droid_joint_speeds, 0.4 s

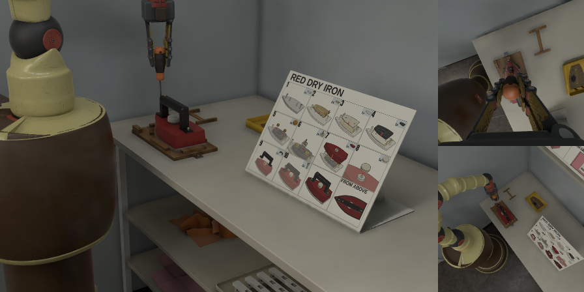R joints -11 -5 33 107 0 45 127, 470 84 242, 1 0 -100, 90 -44 1, 30. Torso joints 252. Base. Camera -667 -1412 701, 63 68 -37, 74 -68 1

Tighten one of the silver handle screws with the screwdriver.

[0.00, -0.01, 0.00, 0.01, 0.01, 0.00, -2.20, 0.84, 0.000, 0.000, 0.000, 0.000]
